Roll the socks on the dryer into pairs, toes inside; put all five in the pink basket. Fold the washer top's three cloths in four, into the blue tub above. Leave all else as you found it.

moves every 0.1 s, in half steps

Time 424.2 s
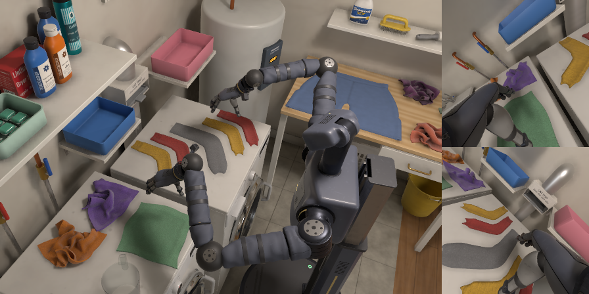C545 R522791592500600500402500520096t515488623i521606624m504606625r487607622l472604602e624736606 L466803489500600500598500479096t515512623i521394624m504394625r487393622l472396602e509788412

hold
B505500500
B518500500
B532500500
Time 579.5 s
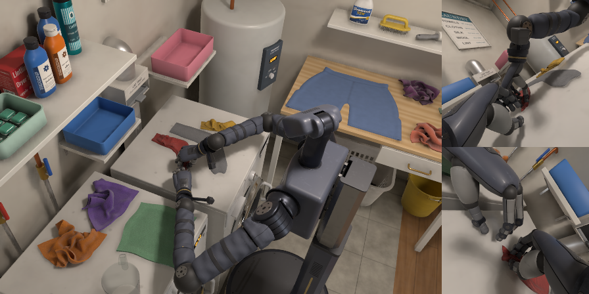C545 R480840553486597520401488488006t516539623i521560624m504560625r487556622l472558609e573807597 L482836531492575566509567426017t515469625i521437625m504437625r487436622l473434609e492808403

R500492506474498496500 L500500504
R498490506468496496500i500498500 L502500504
R499488508466496499500t500503499m500499499 L502500504
R499488508464496497500t499500502i500498501m500496501r500495500l500495500 L502500506
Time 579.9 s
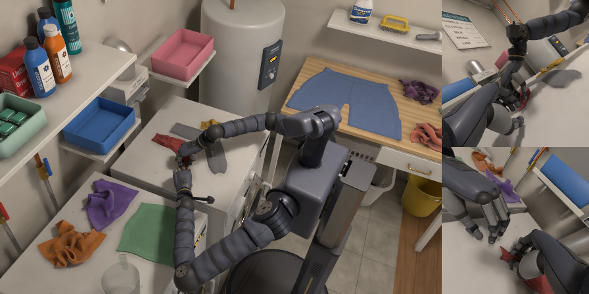C545 R480838553488599497401488488005t515539623i521559625m504559625r487556622l472558609e577807599 L482836532492575566509567426017t515469625i521437625m504437625r487436622l473434609e492808403

R499490508466494497500i500497501e519496513 L500500506
R499492508466496497500t500502501i500496500m500496500r500494500l501494500 L501502508r500501500
R499490510468496496500t500506500i500494500m500493499r500495500l501495500 L501502510
R501494510472496498500t500507499i500493499 L499502512i500501500m500501500r500501500l500501500
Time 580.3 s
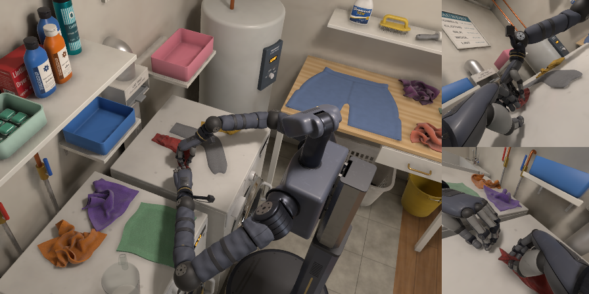C545 R479836554492595471401488488003t515538625i521557626m504556626r487549622l472551609e580807601 L482836534492575566509567426017t515469625i521437625m504437625r487436622l473434609e492809405

R500496504484498499500t500508499i500492499m500494499
Rt500504499i500491498m500492499
Rt500507498i499495498m500497498
Rt501514496i499492497m500495497
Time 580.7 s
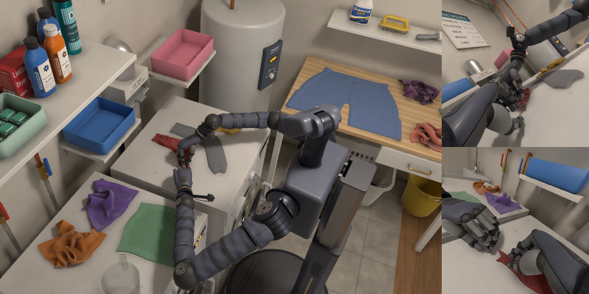C545 R479835555493593464402488488002t515536626i522553626m504552627r487547622l473549609e581808601 L482837535492575566509567426016t515469625i521438625m504438625r487437622l473435609e491809406

Rt501521493i498491496m501494496
Rt502523493i499488496
hold
hold
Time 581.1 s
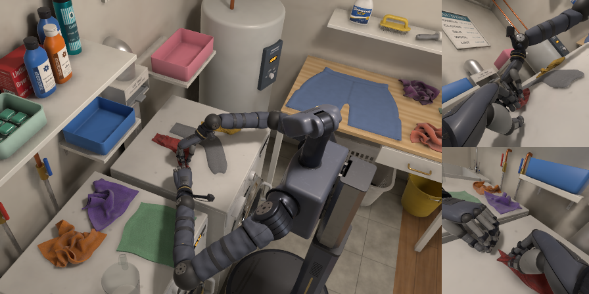C545 R479835554493593464402488488000t516539626i522554627m504553627r487547622l473549609e581808601 L482837535492575566509567426016t515469625i521438625m504438625r487437622l473435609e491809406

L500500500
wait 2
R500498504494500500500 L500500502t500499500
R500496506488498499500 L500500504r500501500
R501498508484498499500 L500500506
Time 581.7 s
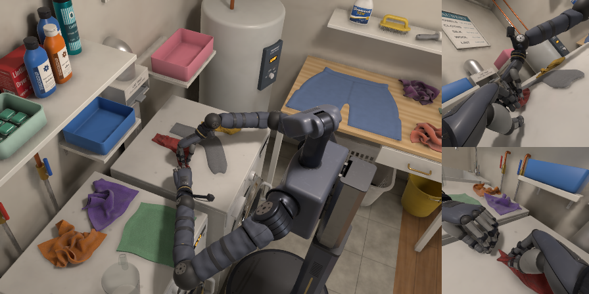C545 R479835555493591460402487488000t516539626i522554627m504553627r487547622l473549609e582808601 L482837535492575566509567426015t515469625i521438625m504438625r487437622l473435609e491809406

R499498508480498499500 L499502508498500500500
R499496510476498498500 L499502508
R499494510474496498500 L499500508i500501500m500501500l500501500
R499496510476496498500 L499502510
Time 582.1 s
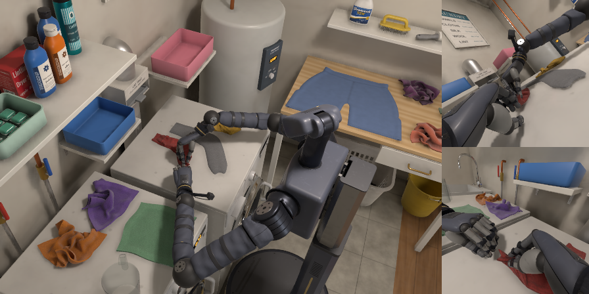C545 R479834556496583444402487488000t516539626i522554627m504553627r487547622l473549609e582811600 L482837537492575565509566425015t515468625i521438625m504438625r487438622l473435609e490809408

R499498510478498498500 L499502512
R499498510478498498500 L501502512
R499498510478496498500 L499502512
R499498510478496498500 L499504516504500500500
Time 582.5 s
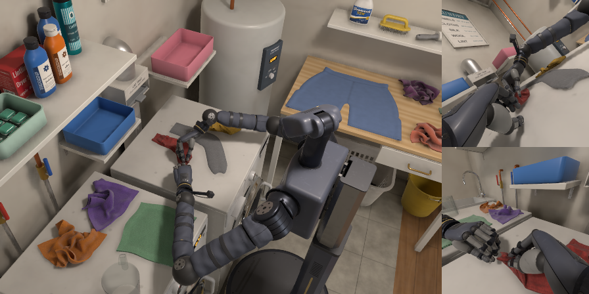C545 R479833558499572431402486488000t516539626i522554627m504553627r487547622l473549609e582813598 L481838540492575565509566425014t515468625i521439625m504439625r487438622l472436609e490810411

R499500510478498498500 L499504518506500500500
R499500512478498498500 L499504518506500500500
R499500510480496497500 L499504518504500502500
R499500508486498499500 L499502514504500502500
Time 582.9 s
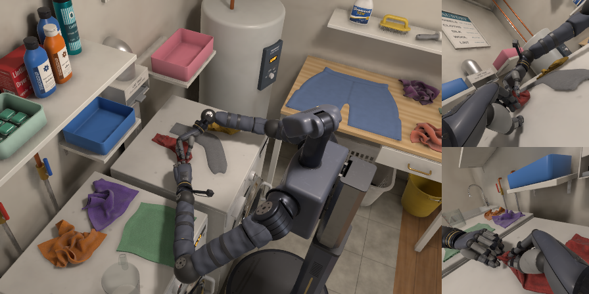C545 R479832560502560420402486488000t516539626i522554627m504553627r487547622l473549609e580816595 L481838544492572568509569428014t515468625i521439625m504439625r487438622l472436609e491814414

R498500506490500499500 L499502510
R500500500494498498500 L500502504502500500500
R500500500
L500500500t499500500
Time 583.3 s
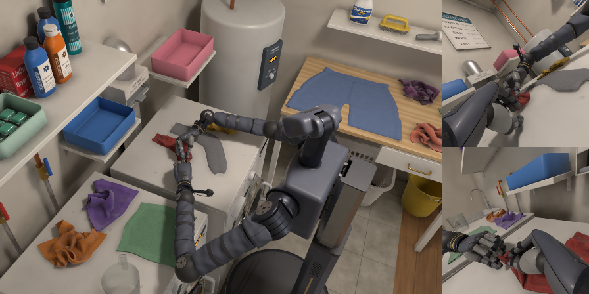C545 R479832561503555417402486488000t516539626i522554627m504553627r487547622l473549609e579817594 L481839545492571570509570429013t515467624i521439625m504439625r487438622l472436609e491816416

hold
hold
L500500500
hold
hold
Lt500501500
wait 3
L500500506
L499500512
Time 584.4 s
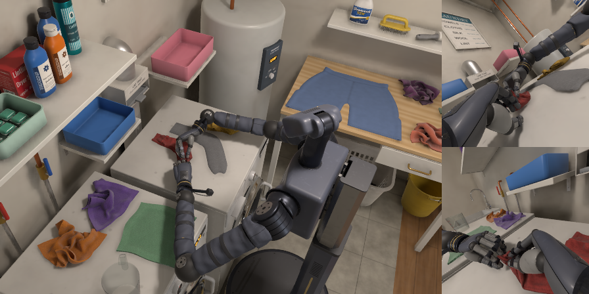C545 R479832561503556417402486488000t516539626i522554627m504553627r487547622l473549609e579816594 L481839546492571570509570429014t515468624i521439625m504439625r487438622l472436609e491816416

L497500518502500500500
L497500520
R500500502 L499500518t501501500
Rt501520493 L499500514
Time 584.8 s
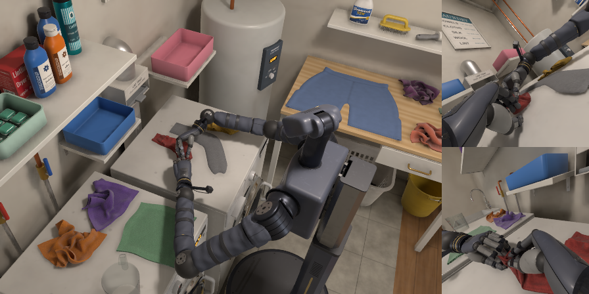C545 R479832561503556417402486488000t516539626i522554627m504553627r487547622l473549609e579816594 L480839550492571570509571430013t515468624i521439625m504440625r487438622l472436609e491817420

R500498500t500514495i498492497m500496497r500503500l499503500
Rt500504497i499502499m500502498r500508500l499509501 Lm500497501
Rt499496498i499507500m500506499r500509500l499511501
Rt500495498i499507499r500508500l500508500 Lm500496501
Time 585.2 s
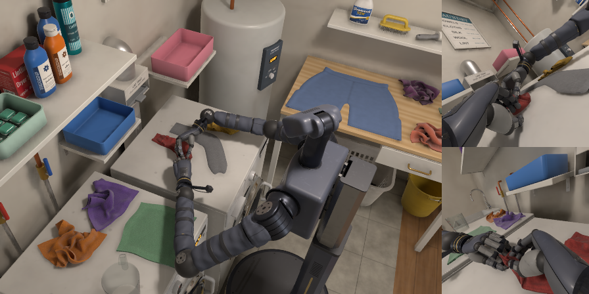C545 R479832561503556417402486488005t515537624i521557626m504557625r487555622l472558610e579816594 L480839551492571570509571430013t516468624i521439625m504440625r487438622l472436609e491817421

Rt500495499i499504499m500504500r500506500l501505499 Lt499501501
hold
Rt500499501 Lm500497501
Rt500495501i500507500m500505500r500506500l500506500
R500500500i501508500
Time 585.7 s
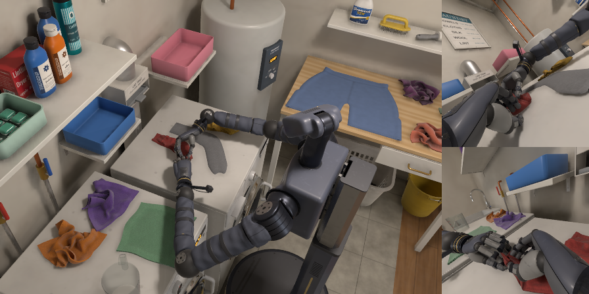C545 R479832561503556417402486488013t515533625i520560625m504561625r487561622l472563609e579816594 L480839551492571570509571430013t515467625i521439625m504439625r487438622l472436609e491817421

R500498500i501508500
R500496502t500496500i501508500m500504500r500505500l500505500
R500496504i500505500
R500496504t500494500m500506500r500506500l500506500 Lt499501500m500501500
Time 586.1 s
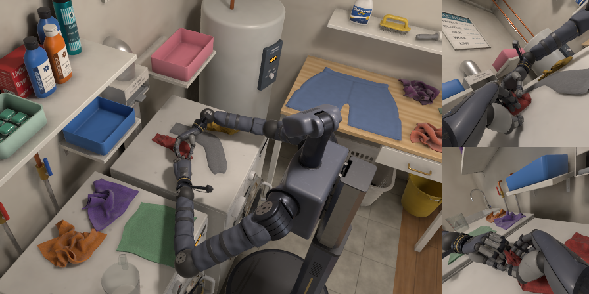C545 R479831561503556417402486488026t515527625i521571625m504567625r487567622l472570609e579816594 L480838551492571570509571430015t515468625i521439625m504437626r487438622l472436609e491817421

R498494504502500500500i500500501m500504500 Lm500502500
R498494504t500493500i500503501m500506500r500506500l500506500
R500494504502502502500
R501492508504502502500m500503500 Lt500502500
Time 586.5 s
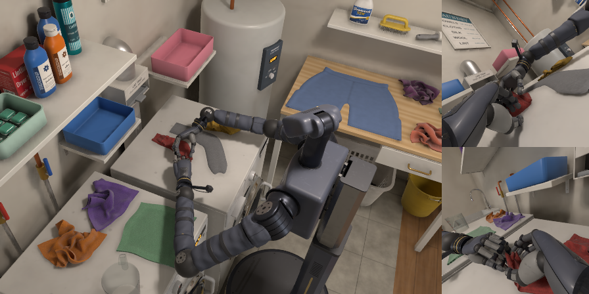C545 R478830562502557418402486488038t515521625i521573626m504573625r487574622l472576609e579815595 L480839551492571570509571430013t515467625i521439625m504438626r487438622l472436609e491817421

R499488512506500502500m500502500
R499484516506500504500i500501500r500501500l500501500
R499482520508502505500t500499500 Lt500502500
R502478522511502507500 L500500500
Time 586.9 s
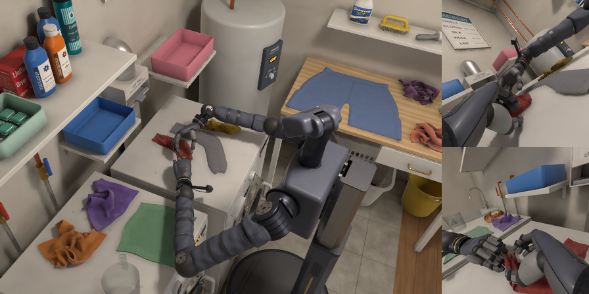C545 R478827566500561421402484488041t515519625i521575626m504575625r487575622l472577609e579813597 L480839551492571570509571430014t515468624i521439625m504438626r487438622l472436609e491817421

R502480524511502507500
R504486524511502507500
R506488522513502507500
R509490519513502509500
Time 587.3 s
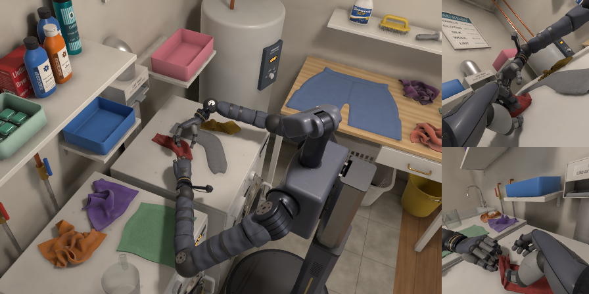C545 R479824571495568427403480488041t515519625i521575626m504575625r487575622l472577609e581811599 L480839551492571570509571430014t515468624i521439625m504438626r487438622l472436609e491817421

R513494517513502511500e523492516
R517496517515502511500
R519494519517502513500 Lt499501500
R521496518517502515500
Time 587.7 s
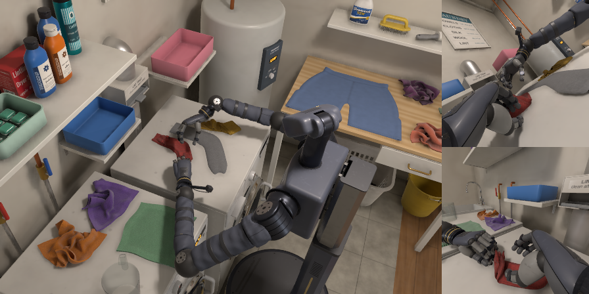C545 R482823576487575435405472487041t515519625i521575626m504575625r487575622l472577609e587810603 L480839551492571570509571430014t515468624i521439625m504438626r487438622l472436609e491817421

R523496516517500517500
R525496514517500519500
R525496512517502519500 Lt500501501
R525498510517502519500
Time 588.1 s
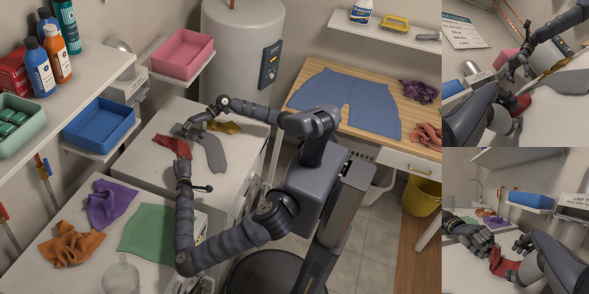C545 R487822580476581446409461483041t515519625i521575626m504575625r487575622l472577609e596811605 L480839551492571570509571430014t515468624i521439625m504438626r487438622l472436609e491817421

R525498508517502519500
R525500506515502519500
R522500502513502519500 Lt500501500
R520502499511502519500
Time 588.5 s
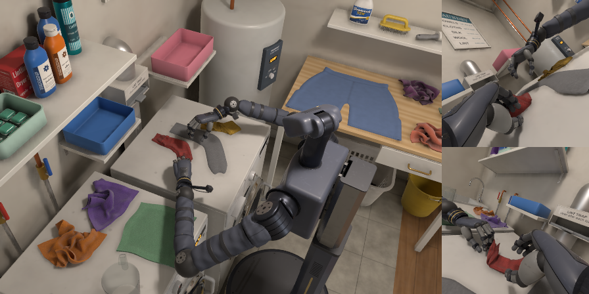C545 R492822581463582457416450479041t515519625i521575626m504575625r487575622l472577609e606813606 L480838551492571570509571430014t515468625i521439625m504438626r487438622l472436609e491817421

R522506496511502519500
R524510494511504519500
R526514494512504521500
R525518492510502521500
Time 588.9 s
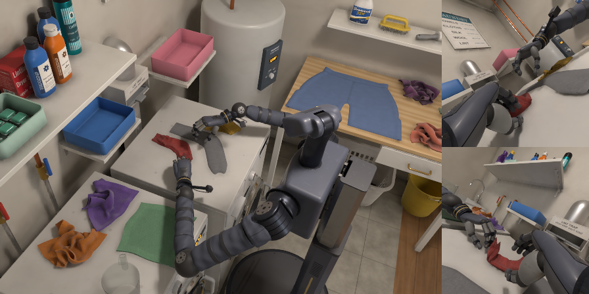C545 R496824581449579465424440476041t515519625i521575626m504575625r487575622l472577609e616816604 L480839551492571570509571430014t515468624i521439625m504438626r487438622l472436609e491817421

R523518492510502521500
R521518492507502520500
R520516495505502516500e533520482
R516512497505502514500e525516484 Lt501501500
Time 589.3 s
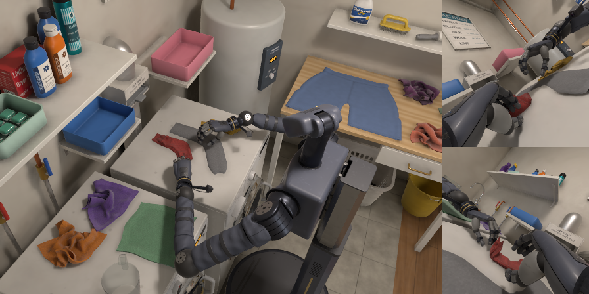C545 R501827579437572471433431474041t515519625i521575626m504575625r487575622l472577609e624821600 L480839551492571570509571430014t515468624i521439625m504438626r487438622l472436609e491817421

R512510497503502510500
hold
hold
hold
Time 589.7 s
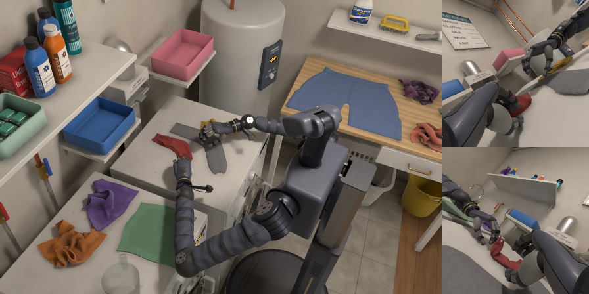C545 R502828579434569472436428473041t515519625i521575626m504575625r487575622l472577609e627823598 L480839551492571570509571430014t516468624i521439625m504438626r487438622l472436609e491817421

hold
L500498504502500502500i500499500l500499500
L502494506504500502500t500502501m500499500r500499500
L503492508t499501500
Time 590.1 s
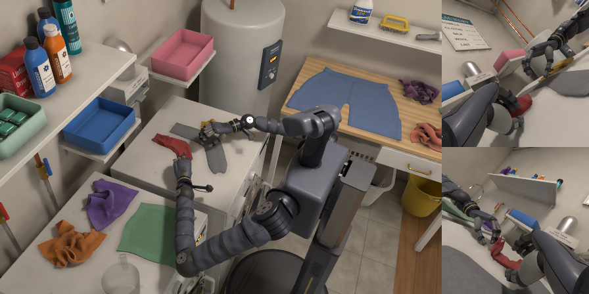C545 R502828579434570472436428473041t515519625i521575626m504575625r487575622l472577609e627823598 L480838552491569571508572431016t515469625i521438625m504438626r487437622l472435609e491818421

L503492510502500500500t499502500i500497500m500497500r500497500l500497500
L503492510
L501494510t500503500i500496500m500497500r500497500l500497500
L499492512496500500500t500503500i500497500m500497500r500497500l500497500
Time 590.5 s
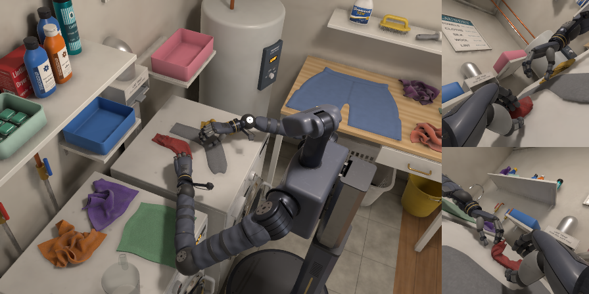C545 R502828579434570472436428473041t515519625i521575626m504575625r487575622l472577609e627823598 L481836554491569572508572431021t515471625i521435625m504435626r487434622l472432609e491818423

L497494512494500498500t500503500i500497500m500497500r500497500l500497500
L497496510494500498500t500504500i500497500m500496500r500496500l500496500
L499496510494500498500i500497500
L501498512490500499500t500504500i500497500m500497500r500497500l500497500
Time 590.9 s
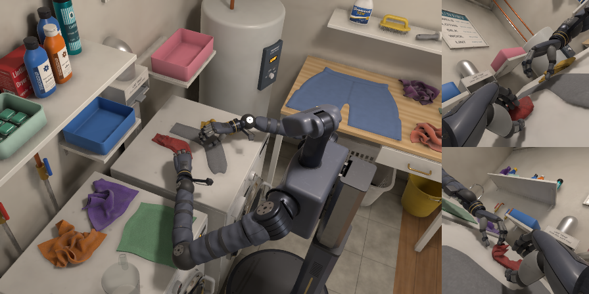C545 R502828579434570472436428473041t515519625i521575626m504575625r487575622l472577609e627823598 L480835557492573568509568427029t515475625i521431625m504431626r487430622l472428609e488814426

L499500512488500499500i500497500m500497500r500497500l500497500
L499502512486500499500t500503500i500497500m500497500r500497500l500497500
L499502510484500499500t500503500i500497500m500497500r500497500l500497500
L499502510482500497500t500503500i500497500m500497500r500497500l500497500
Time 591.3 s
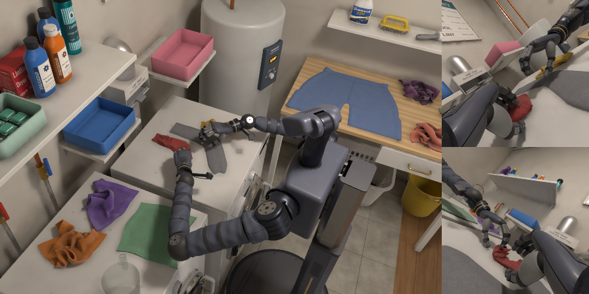C545 R502828579434570472436428473041t515519625i521575626m504575625r487575622l472577609e627823598 L480836559493581559510559420037t514479624i521427625m504427626r487426622l472425609e484807431

L499504510480500497500l500498500
L499504512478500498500r500499500
L499504512476500498500r500501500
L499504512474500498500m500501500r500501500
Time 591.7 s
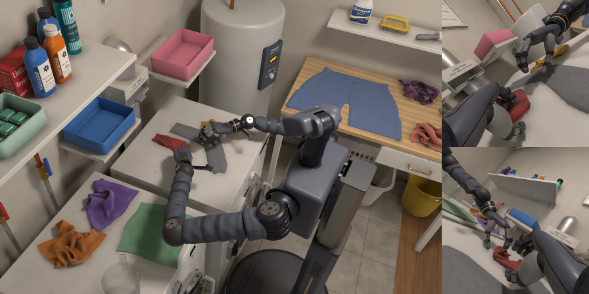C545 R502828579434570472436428473041t515519625i521575626m504575625r487575622l472577609e627823598 L480838561495590544511544411039t514480624i521426625m504426626r487425622l472423609e479796438

L499504510474500498500t501499500i500501500l500501500
L499504508478500498500
L498504506484500497500e496464526
R500500500 L500502504492500499500
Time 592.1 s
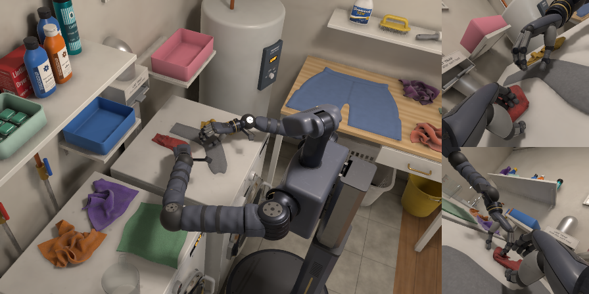C545 R502828579434570472436428473041t515519625i521575626m504575625r487575622l472577609e627823598 L480839562496595530511530405038t515479624i521427625m504427626r487426622l472424609e477786446

hold
hold
Lt500501500
Lt500500499m500501500r500504500l500504500
L500502502504500500500t500495499i500503499m500502499r500507500l500507500
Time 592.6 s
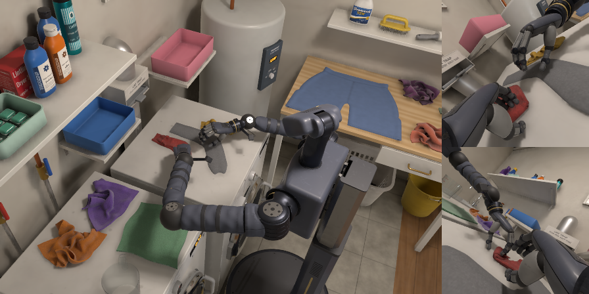C545 R502829579434570472436428473041t515519625i521575626m504575625r487575622l472577609e627823598 L480839562496595530511530405037t515479624i521427625m504427626r487427622l472425609e477785446

L500502502508500501500t501492499i500505499m500503499
L500502504510500501500t501490499i500505499m500503499
L500502506512500501500t500495500i500502500
L500502504512500501500t500494499i500503500m500503500r500502500l500502500
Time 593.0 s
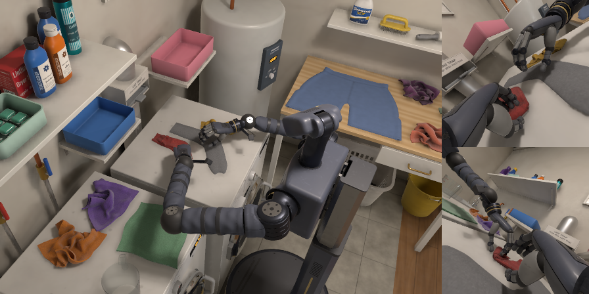C545 R502828579434570472436428473041t515519625i521575626m504575625r487575622l472577609e627823598 L480839563495593536511537408024t516470623i521432624m504430625r487433622l472431609e478789445

L500500504508500501500t499500501i500502501m500504501r500503500l500503500
L498500504i500502501r500503500
L498498506t499500501i500503500m500504500r500504500l500503500
L500498506i500505500m500505500
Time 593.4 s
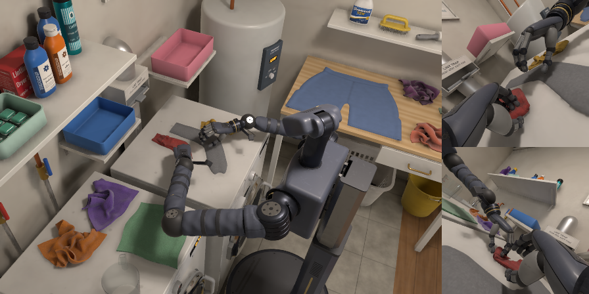C545 R502828579434570472436428473041t515519625i521575626m504575625r487575622l472577609e627823598 L479839565495592540511540409020t515470624i521434625m504434625r487436622l472434609e478792444

L500498504498500500500i500502500m500501500r500504500l501504500
L498498504492500499500t501494498i500503499m500502499r500503500l501504500
L498496506482500497500t501489497i500505498m500503499r500503500l500504500
L501494508472500496500
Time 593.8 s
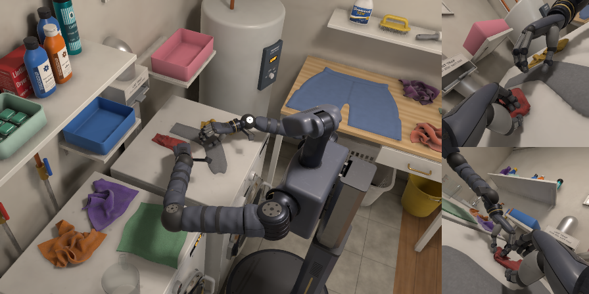C545 R502828579434570472436428473041t515519625i521575626m504575625r487575622l472577609e627823598 L479839565496594533511534406011t516464623i521439624m504438625r487440622l473439609e478787448

L501494508468500496500
L500494506470500496500r500501500e505450546
L500496504476500498500i500503500r500501500l500501500
L500496502488500499500
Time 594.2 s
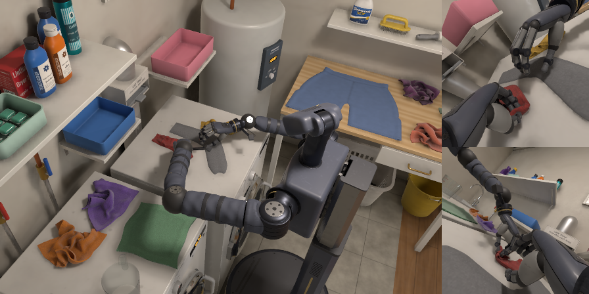C545 R502828579434570472436428473041t515519625i521575626m504575625r487575622l472577609e627823597 L479838566499599512512512401005t516460622i521440624m504439625r487442622l472440609e478776458

Lt500497499m500502499r500501500
Lt501496499r500502500l500501500
Li499503499
L500500500m500502500
L500500500498500500500
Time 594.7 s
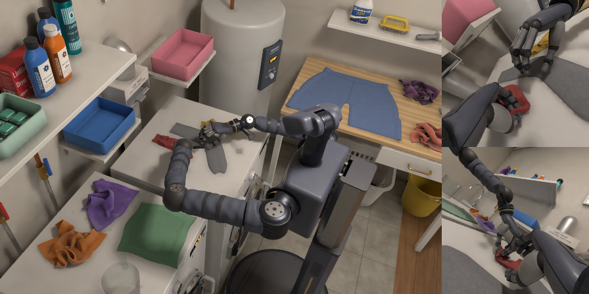C545 R502829579434570472436428473041t515519625i521575626m504575625r487575622l472577609e627823597 L479838566499599511512511401005t516460622i521441624m504440624r487444622l472441609e478776459

L498496500492500501500
L498490502488500499500t500495499l500501500
L500486504482500497500
L500486504478500498500i500504499r500501500
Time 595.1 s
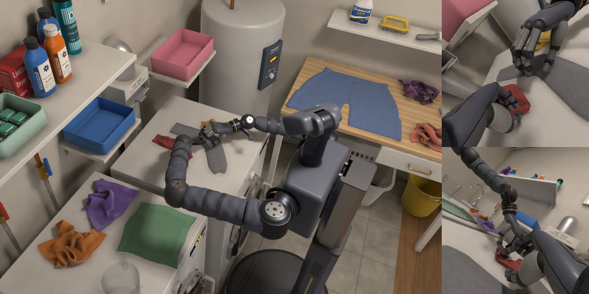C545 R502829579434570472436428473041t515519625i521575626m504575625r487575622l472577609e627823597 L479836566500600501512501401004t515460623i520441624m504441625r487444622l472442609e480773463

L500488506480500497500t501495498m500502499
L500490504486500499500l501501500
L500492500492500501500t501494498r500501500
Lm500502500
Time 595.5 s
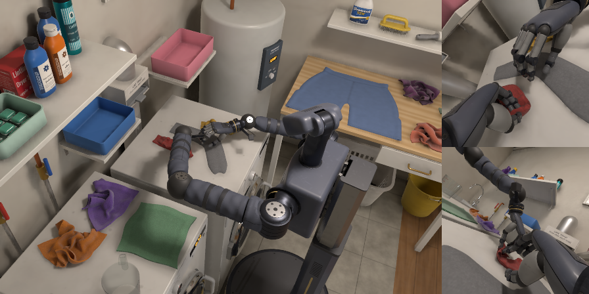C545 R502829579434570472436428473041t515519625i521575626m504575625r487575622l472577609e627823597 L479834567501599490512490401004t515460623i521441624m504441624r487445622l473443609e482771468

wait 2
Li500504499m500502499
hold
L502498498
L505496490498500498500
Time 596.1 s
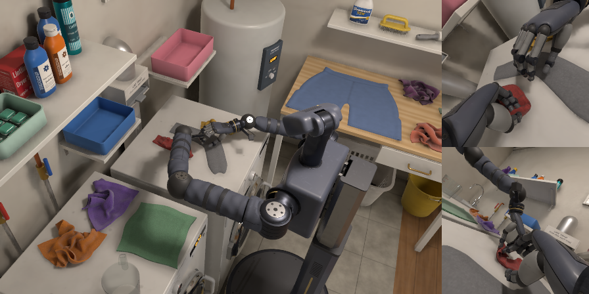C545 R502829579434570472436428473041t515519625i521575626m504575625r487575622l472577609e627823597 L480834566501599490512490401004t515460623i521441625m504441625r487445622l473443609e482771468

L508492479496500498500
L512490471494500500500
L516490467492500501500
L515490465494500498500
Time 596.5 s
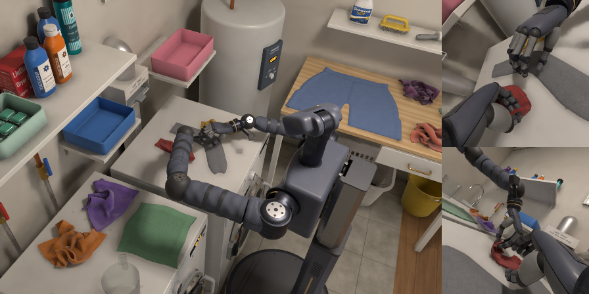C545 R502829579434570472436428473041t515519625i521575626m504575625r487575622l472577609e627823597 L482832560501599485512485402004t515460623i521442625m504441625r487445622l473443609e480768465

L517492465494500498500
L517494463492500499500
L519496460492500499500
L521498456492500499500e494482476
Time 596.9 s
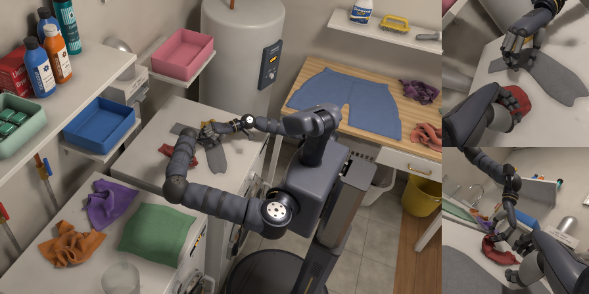C545 R502829579434570472436428473041t515519625i521575626m504575625r487575622l472577609e627823597 L486831552502598480512480403004t515460623i521442625m504441625r487445622l473443609e478766459

L521498454490500499500
L519498456492500499500
L519498464494500498500
L514500473494500498500
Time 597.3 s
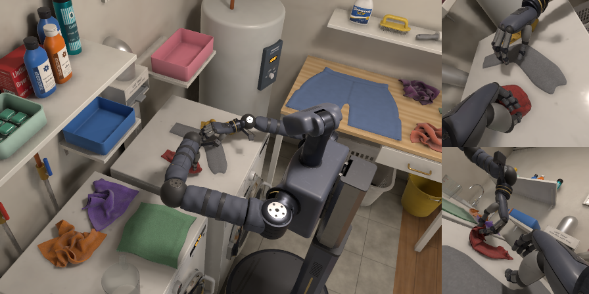C545 R502829579434570472436428473041t515519625i521575626m504575625r487575622l472577609e627823597 L491830542503597475512475404004t515460623i521442625m504441625r487445622l473443609e477763453

L509500481494500498500
hold
L502500498
hold
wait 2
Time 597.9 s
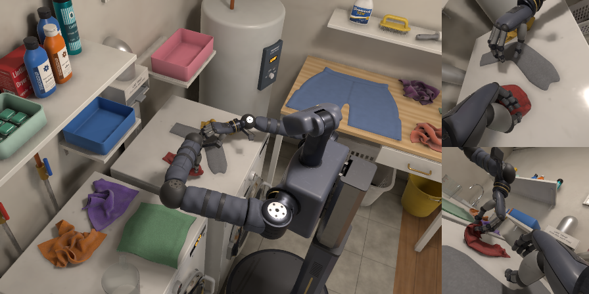C545 R502829579434570472436428473041t515519625i521575626m504575625r487575622l472577609e627823597 L492830540504596472512472405004t515460623i521442625m504441625r487445622l473443609e477762452

L499496508492500499500
L497494516482500499500
L498494524474500498500
L498494528470500496500i500504499
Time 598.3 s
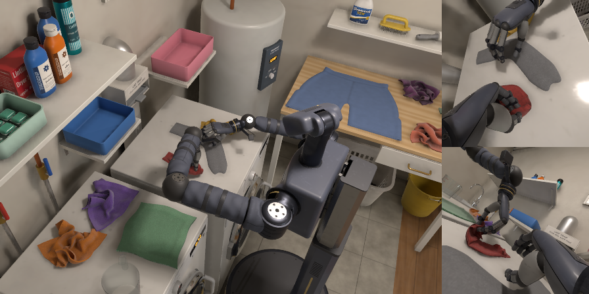C545 R502828579434570472436428473041t515519625i521575626m504575625r487575622l472577609e627823597 L491829542505592461512460409004t516460623i521442625m504442625r487445622l473443609e479761461

L498494528468500496500
L498496526468500496500
L500502526470500496500m500502500l500501500
L500506526472502498500
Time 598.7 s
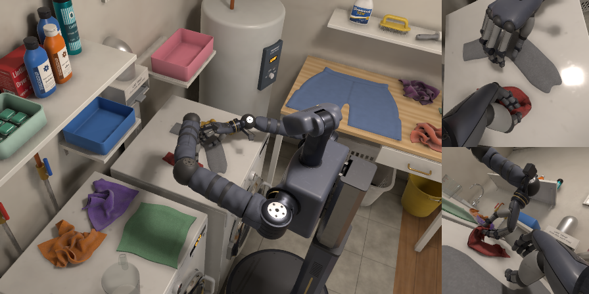C545 R502829579434570472436428473041t515519625i521575626m504575625r487575622l472577609e627823597 L491828548508579440510439421004t516460623i521442625m504442625r487445622l473443609e487763479

L498508524474502498500i500504499r500501500
L498510522474500498500i500505499e555534572
L497510518478500498500t501493498m501502499e555538562
L499510512484500499500e546528549
